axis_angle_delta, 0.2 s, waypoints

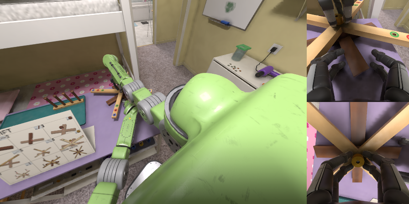R 683 -356 80, -1 0 -100, -100 6 1, 22, tips 18 -19 146, 18 19 146, -18 19 147, -18 -19 146. L 562 -347 32, 68 -46 -57, -56 -83 0, 65, tips 18 40 146, 18 -41 146, -18 -41 146, -18 41 146. Base. Head -50 52. Camera 83 -60 691, 39 -47 -79, -77 -64 0

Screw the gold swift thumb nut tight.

right position: 0.0 0.0 0.0; rotation: 0.02 -0.01 1.00 12.5; gripper: 2.2; thumb: 0.0 0.0 0.0; index: 0.0 0.0 0.1; middle: 0.0 0.0 0.0; ring: 0.0 0.0 0.0
left position: -0.1 -0.5 0.0; rotation: -0.84 -0.20 -0.50 0.1; gripper: 6.5; thumb: 0.0 -0.1 0.0; index: 0.0 0.1 0.0; middle: 0.0 0.1 0.0; ring: 0.0 -0.1 0.0
base: 0.0 0.0 0.0
